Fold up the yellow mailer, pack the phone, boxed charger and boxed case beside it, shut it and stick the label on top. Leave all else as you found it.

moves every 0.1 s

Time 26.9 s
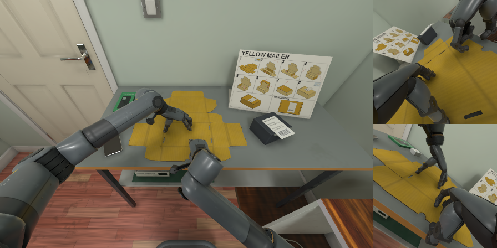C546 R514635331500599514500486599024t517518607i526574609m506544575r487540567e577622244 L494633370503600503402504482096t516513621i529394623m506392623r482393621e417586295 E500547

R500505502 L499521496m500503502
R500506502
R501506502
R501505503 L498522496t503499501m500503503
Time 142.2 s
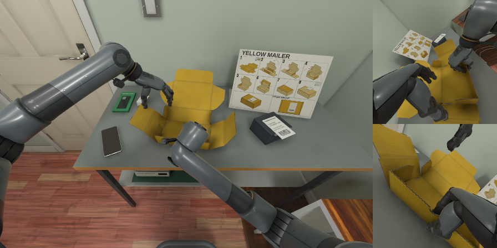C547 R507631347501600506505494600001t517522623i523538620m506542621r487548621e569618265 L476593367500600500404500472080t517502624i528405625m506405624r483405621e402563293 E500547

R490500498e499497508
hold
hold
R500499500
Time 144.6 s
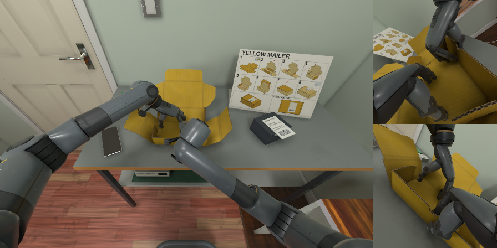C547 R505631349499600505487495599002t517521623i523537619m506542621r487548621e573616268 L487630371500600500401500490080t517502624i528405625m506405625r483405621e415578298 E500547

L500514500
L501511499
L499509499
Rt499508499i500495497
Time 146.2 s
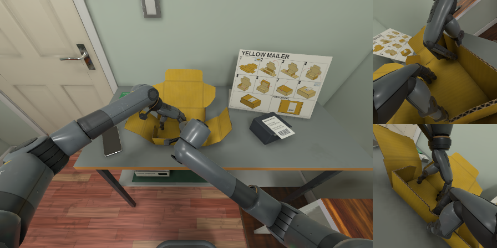C546 R505631350499600506487494599001t516522623i523538620m506542621r487548621e573616269 L488632372502600502401502490079t517502624i528405625m506407624r483405621e416579298 E500547

Rt500502500i500498499 L498515500t500498500
Rt500499500i500501500m500501500r500501500 Lm500492501
Rt500499500m500502500r500502500 Lt500498500
Rt500498499i500502500m500503500r500503500 Lt500497500m500491501
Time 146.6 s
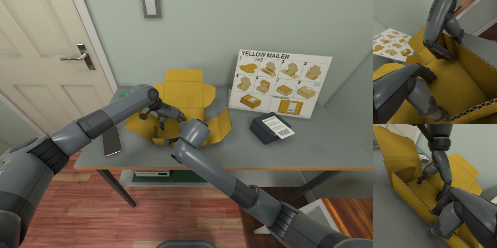C546 R505631350499600506487494599004t516520623i523540620m506543621r487549621e573616269 L488632372502600502401502490079t517502624i528405625m506407624r483405621e416579299 E500547

Rt500498499i500502500m500503500r500503500
Rt500495500i501512503m500508501r499507500 Lm500491501
Rt500492500i502519503m500517502r498520501
Rt500489501i503533505m500528504r498523501 Lm500491501
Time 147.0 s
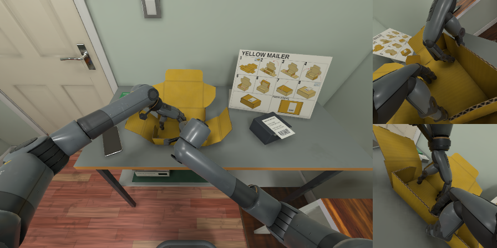C546 R505631350499600506487494599023t516514623i524554623m506555623r486562622e573616270 L488632372502600502401502490079t517501623i528405625m506406624r483405621e416579299 E500547

Rt501486500i503530502m500529502r498522500
Rt501486501i502522501m500526501r498519499 Lm500490501
Rt501484500i502521499m500517500r499514500 L500515500
Rt500484499i502520500m500519500r498519499
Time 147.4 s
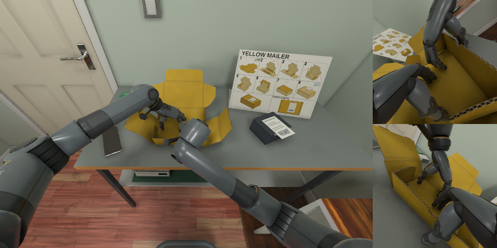C546 R505631350499600506487494599073t517496624i527586625m506586625r484585622e573616270 L488632372502600502401502490079t517501623i528405625m506406624r483405621e416579299 E500547

Rt500483495i502520500m500519500r498520500
Rt500484493i501513499m500519499r498519499
Rt500490495i501507499
Rt500497499i500504499m500506500 Lm500489502
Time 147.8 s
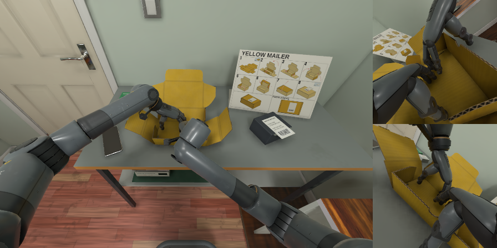C546 R505631350499600506487494599096t517480618i529602625m506606624r482606621e573616270 L488632372502600502401502490079t517501623i528405625m506406624r483405621e416579299 E500547

Rt500502501
Rt500504502 L499515500t500498501
Rt500505502 Lm500488501
Rt500506503
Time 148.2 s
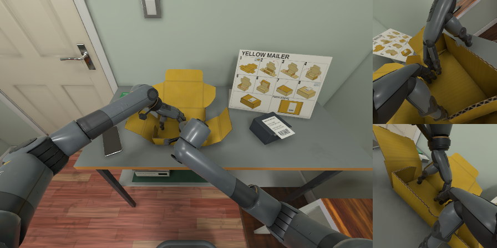C546 R505631350499600506487494599096t517484620i529604624m506607625r482607621e573616270 L488632372502600502401502490079t517501624i528405625m506406625r483405621e416579298 E500547

hold
R500501503 Lm500488500
R500496501
R500491499
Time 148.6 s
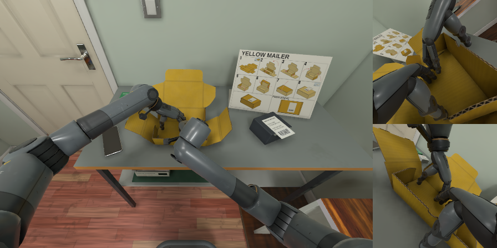C546 R505629349499600506487494599096t517488622i529604624m506607625r482607621e573616270 L488632372502600502401502490079t517501624i528405625m506405625r483405621e416579298 E500547

R501486499 Lt500500499m500488500
R501482499
R500478499
R501476499499499500500t500499500
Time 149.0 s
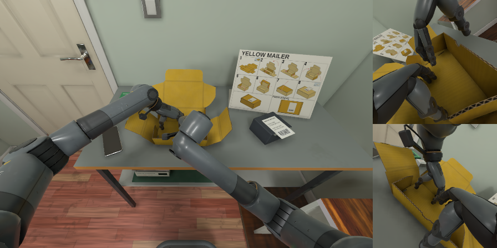C546 R505620348499600506487494599096t517488622i529604624m506607625r482607621e571615272 L488632372502600502401502490079t517501623i528405625m506405625r483405621e416579298 E500547

R506473502500494500500
R512473505500489500500
R517478509499485500500 Lt500500501m500489500
R520485512499483500500 Lt500501501
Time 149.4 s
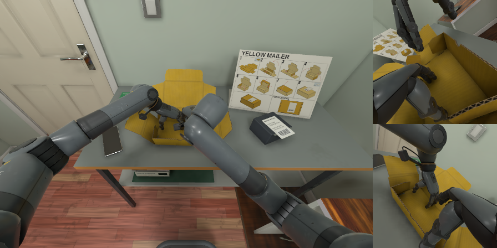C546 R510609349498600505469495595096t517487622i529604624m506607625r482607621e574613276 L488632372502600502401502490081t517501623i528405625m506403625r483405621e416579298 E500547

R521488513500482500500
R522489513500481500500 Lm500491500
R521490513500481500500 Lm500494500
R520491514501482499500 Lt500496500i500503500m500500501
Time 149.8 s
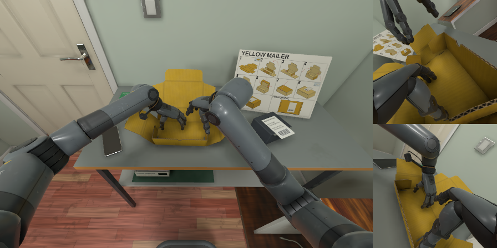C546 R519603354497600505443494582096t517487622i529604624m506607625r482607621e581609278 L488632372501600502401502489081t517502624i528405625m506403624r483405621e416579298 E500547

R517493516501482499500 Lt500491501i500506501m500503501
R514496518501482498500 Lt500487501i500507501m500504501
R509500520503482497500 Lt500488501i500505501
R506503522504482497500 Lt500490501
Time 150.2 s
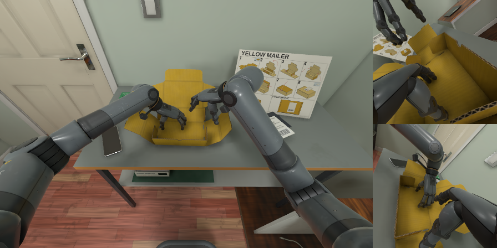C546 R524601361499600508422494563096t517487622i529604624m506607625r482607621e586604282 L488632372502600502401502489079t517501624i528407625m506404624r483405621e416579298 E500547

R504506524505483496500 Lt500492501i500503501m500502501
R502507524506483496500 Lt500494500i500502500
R502507524505482496500 Lt500496500i500501500m500501500
R502507524505483496500 Lt500497500
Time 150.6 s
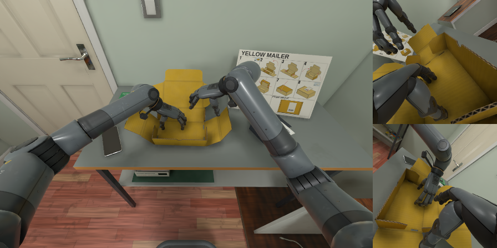C546 R526603370501599515408495539096t517487622i529604624m506607625r482607621e587598288 L488632372501600501401502490077t517500624i528407625m506405624r483405621e416579299 E500547

R502508524506483496500 Lt500498500
R502508524506483496500 Lt500499500i501500500
R503507524506483496500
R502506522505484496500 Lt500500501
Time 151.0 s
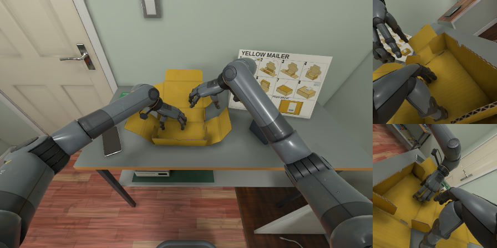C546 R527606380502597524401499513096t517487622i529604624m506607625r482607621e585592294 L488632372501600501401501490077t517500623i528407625m506405624r483405621e416579299 E500547

R501504515503490498500 Li500499500
hold
Lt500501500
hold
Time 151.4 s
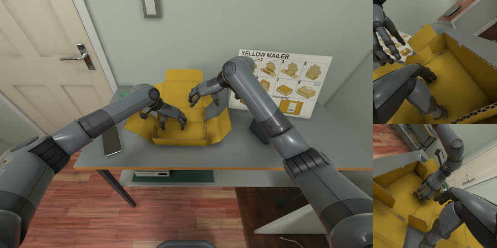C546 R528606382501596526400499507096t517487622i529604624m506607625r482607621e584589296 L488632372501600501401501490077t517499624i528407625m506405624r483405621e416579299 E500547

Lt500499500i500499500
hold
R500503503 Lt500500499
R499504505
R499504505 Lt500501500
hold
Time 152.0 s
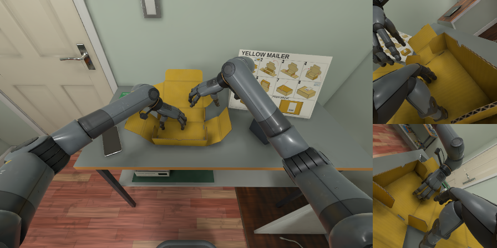C546 R528607383501596526400499508096t517487622i529604624m506607625r482607621e584589297 L488632372501600501401502490078t517500623i528407625m506405624r483405621e416579299 E500547

hold
hold
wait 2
Ri500502499r501485502
Rr504454492
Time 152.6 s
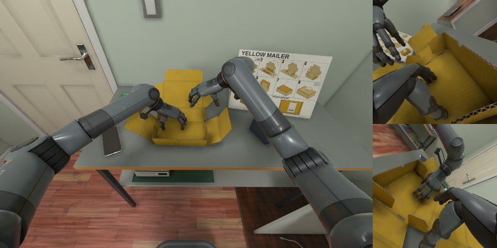C546 R527607383501596526400499508096t517487622i529604624m506607625r482604621e584589297 L488632372501600501401501490077t517500624i528407625m506405624r483405621e416579299 E500547

Rr505437464
Rr503451448
Rr501479455
hold
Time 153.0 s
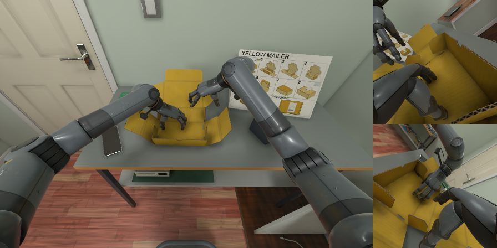C546 R528607383501596526400499508096t517487622i529602625m506607625r487540574e584589297 L488632372501600501401501490077t517500624i528407625m506405624r483405621e416579299 E500547

Rr500499494
Rt500502501i500501500m500498500r500500498
R499505503t500505502i500497500m500495500
R499509503500499499500m500495500
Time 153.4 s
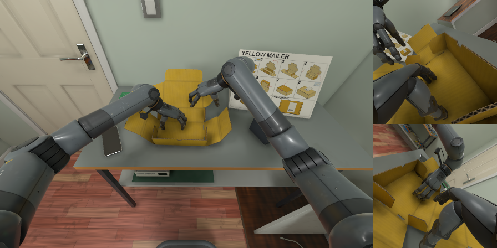C546 R527607383501596526400499508096t517489622i529602625m506605625r487540567e584589297 L488632372501600501401501490077t517500624i528407625m506405624r483405621e416579299 E500547

R499512503i500496500m500496500
R499511503499499500500t500505501i500496500m500495500
R499511503i500496500
R499512503i500496500m500495500
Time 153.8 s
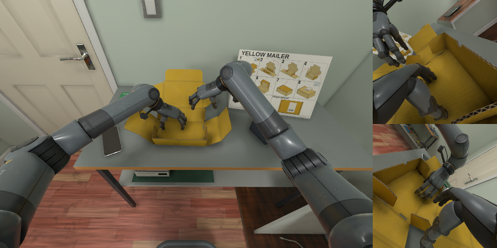C546 R527611383501597526400500506087t517494624i528596625m506599625r487540567e583590296 L488632372501600501401501490077t517500624i528407625m506405624r483405621e416579299 E500547

R499512503500499500500i500496500m500495500
R498511503i500496500m500495500
R498511503500499500500i500496500m500495500
R499512503t499495499i500496500m500495500
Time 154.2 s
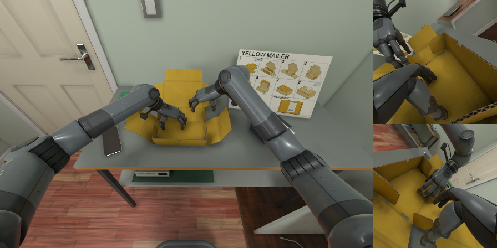C546 R527615383501596526400500505080t517496624i528591625m506594625r487540567e583591296 L488632372501600501401501490077t517500624i528407625m506405624r483405621e416579299 E500547

R499512503i500496500m500495500 L497512499
R499511503500499500500i500496500m500495500 L497508499
R499507503i500496500m500495500 L497504499
Ri500496500m500495500 L497500499
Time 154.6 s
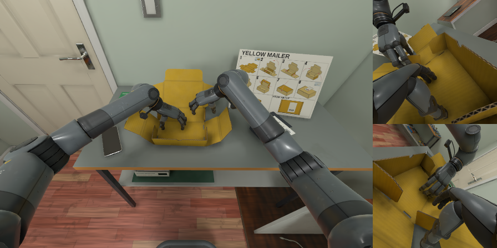C547 R526619383501597526400500504079t517491623i527586625m506588625r487540567e582592294 L488632371501600501401501490078t517499624i528406625m506404624r483405621e416579298 E500547

Ri500496500m500495500 L499497498499500501500m500501501
Ri500496500m500495500 L501495497499499501500t500502500i500499500
Ri500496500m500495500 L504497495499498501500
Ri500495500m500495500 L506501494499498501500
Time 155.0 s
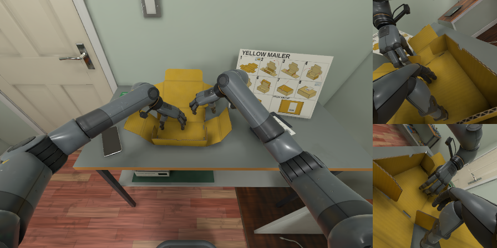C547 R526619383501596526400500504074t517491623i527581625m506582625r487540567e582592294 L488631370500600499401500488080t517501624i528405625m506405625r483405621e415578297 E500547

Ri500495500m500495500 L505504496
Ri500495500m500495500 L503506498500499500500
Ri499495500m500495500 L501508499
Ri499494500m500495500 L500510499
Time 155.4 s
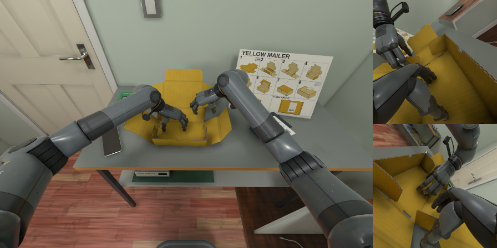C547 R526619384501596526400500504068t517491623i526575625m506575625r487540567e582592295 L490632369500600499401500486079t517502624i528405625m506406624r483405621e415579297 E500547

Ri499494500m500495500 L499510499
Ri499494500m500495500 L499510499m500497501
Ri499494500m500495500
Ri499494500m500495500
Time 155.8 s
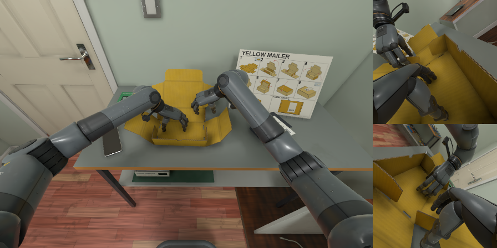C546 R526619384501596526400500504061t517491623i525568625m506569625r487540567e582592295 L490632369501600500401501486079t517502624i528405625m506407624r483405621e415580297 E500547

Ri499494500m500495500 Lm500496502
Ri499494500m500495500 Lt500499499
Ri499493500m500495500 Lm500495502
Ri499493500m500494500
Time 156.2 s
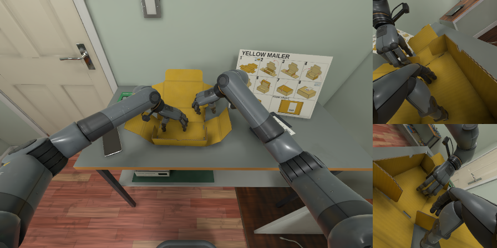C546 R526619384501596526400500504054t517491623i525560625m506563625r487540567e582592295 L490632369501600500401501486079t517501623i528405625m506407624r483405621e415580297 E500547

Ri499493500m500494500
Ri499493499m500494500 Lm500494502
Rm500494500
Rm500494499
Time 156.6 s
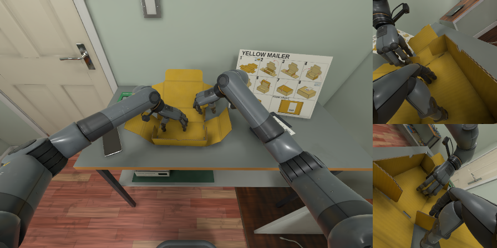C546 R526619384501596526400500504047t517491623i524552625m506556625r487540567e582592295 L490632369502600500401502486078t517501623i528405625m506407624r483405621e415580297 E500547

Rt500504501m500499499 Lm500493502
Rt500509502i500497499m500498498r500500499
Rt500505500i500500501m500498500r500500499
Rt500504500r500500501 Lm500492501
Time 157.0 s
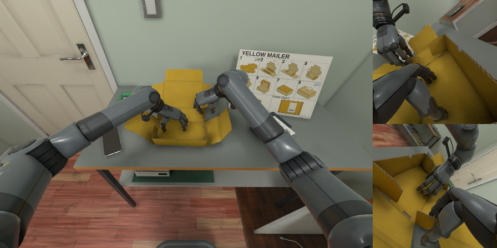C546 R526619384501596526400500504037t517498624i524550624m506553624r487540566e582592295 L490632369502600500401502486079t517501623i528405625m506406625r483405621e415580297 E500547

Rt500501499i500501500r500500501
Rt500503499
Rt500503499 Lm500492501
R501501501t500505500 Lm500491501
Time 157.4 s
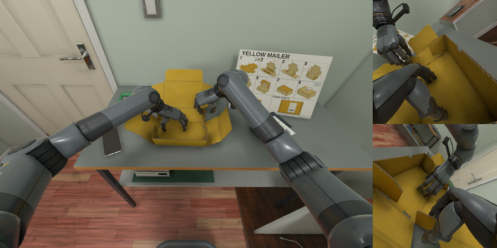C546 R527619384501596526400500504034t517501623i524551624m506551624r487540567e582592295 L490632369502600500401502486079t517501623i528405625m506406625r483405621e415580297 E500547

Rt500507500
Rt500507500
R501501502t500508500
Rt500511500
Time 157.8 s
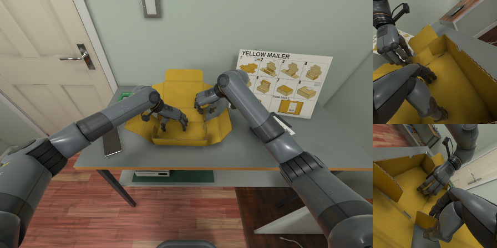C546 R527619384501596526400500504026t517508623i524551624m506551624r487540567e583592295 L490632369502600500401502486079t517501623i528405625m506406625r483405621e415580297 E500547

Rt500512500 Lm500490500
R501501499t500511500
R500502494t500510500
R500502490t500509500
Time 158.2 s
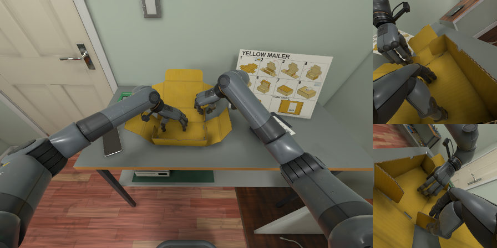C546 R527619382501596527400500504013t517521623i524551624m506551624r487540567e584593294 L490632369502600500401502486079t517501623i528405625m506405624r483405621e415580297 E500547

R501503489t500508500
R501504490t500508500
R500505490t500507500 Lm500490501
R500506490t500506500
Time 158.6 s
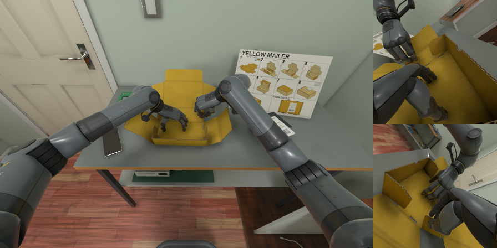C546 R526620377501596527400500504004t517531624i524551624m506551624r487540567e586596290 L490632369502600500401502486079t517501623i528405625m506405624r483405621e415580297 E500547

R500507490t500506500
R500508491t500506500
R501509492t500503499i500499500m500499500
R501509492t501507498i500497499m500496498r500500498
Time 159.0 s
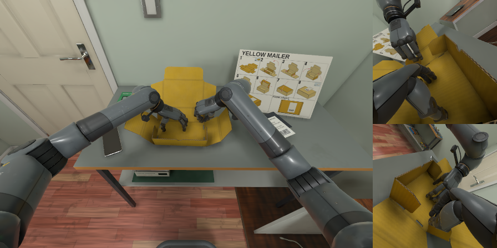C546 R526622372501596527400500504000t517535624i524551624m506552625r487540567e588599286 L490632369502600500401502486079t517501623i528405625m506405624r483405621e415580297 E500547

R500511493t502511496i500494498m500493497r500500497
R500511495t502512496i500494497m500493496
R501509498t502513496i500494498m500492496r500500497
R501507501r500500497
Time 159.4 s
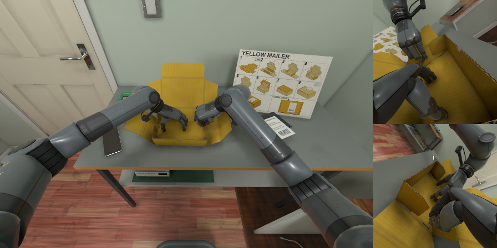C546 R526626369501596527400500504000t517537623i524548623m506550624r487540564e589601284 L490632370502600500401502486079t517501623i528405625m506405624r483405621e415580297 E500547

Ri500497499r500500497 Lm500490501
Rr500500497
hold
Rr500500497
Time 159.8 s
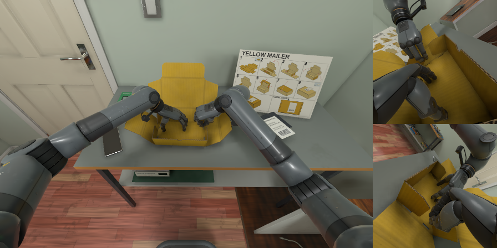C546 R526626369501596527400500503000t517537623i524547623m506550624r487540560e589601284 L490632370502600500401502486079t517501623i528405625m506405624r483405621e415580297 E500547

R501502502
hold
Rr500501498
hold
R501501502
Rm500492496r500502499
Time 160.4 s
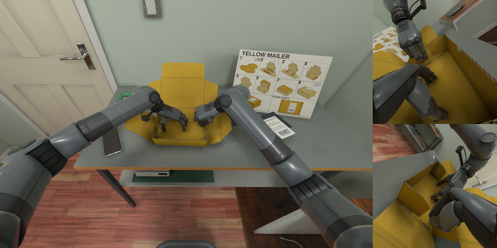C546 R526626369501596527400500503000t517537623i523547623m506551624r487541557e589601284 L490632369502600500401502486079t517501623i528405625m506405624r483405621e415580297 E500547

R501502502
Rt502511496i500498499 Lm500490501
Rt501509497i500499500m500493497
Rt500503499i500501500m500497499
Rt499498500i500502500m500501500r500499500
Rt500497500i500503500m500501500
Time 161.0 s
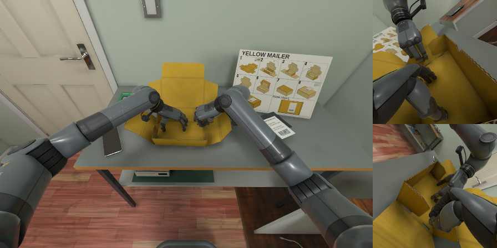C546 R526626369501596527400500503000t516536623i524548623m506552624r486543556e589601284 L490632369502600500401502486079t517501623i528405625m506405625r483405621e415580297 E500547

Rt500497500i500504501m500502500
Rt500497500m500502500
Rt500495500i501506500m500506500r500500501
Rt500490500i501513500m500513500r500499505
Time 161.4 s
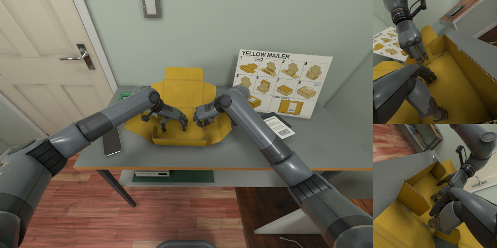C546 R526626369501596526400500504007t516531623i524553623m506556624r487542557e589601283 L490632369502600500401502486079t517501623i528405625m506405625r483405621e415580297 E500547

Rt501490500i502517501m500515500
Rt501494500r500499505
Rt501499500r500499506
hold
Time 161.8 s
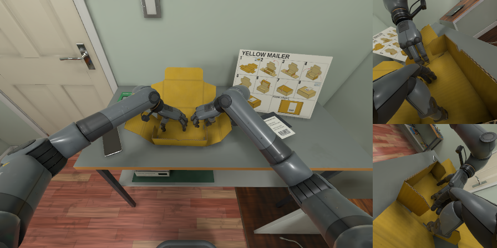C546 R526626369501596526400500504028t517524623i525569625m506569624r487540564e589601284 L490632369502600500401502486079t517501623i528405625m506405625r483405621e415580297 E500547

Rr500500504
Lm500489501
R501501502r500500501
R502498506
R503494510
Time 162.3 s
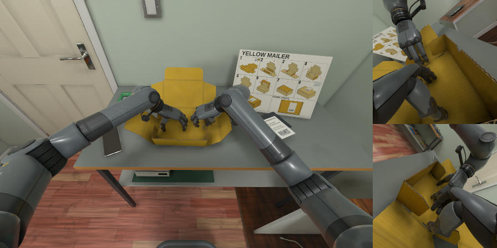C546 R526625370501596527400500504028t517525623i526569625m506569624r487540567e588601284 L490632369502600500401502486079t517501623i528405625m506405625r483405621e415580297 E500547

R502492511499501500500
R501491511
R501491512 Lm500489500
R501493514
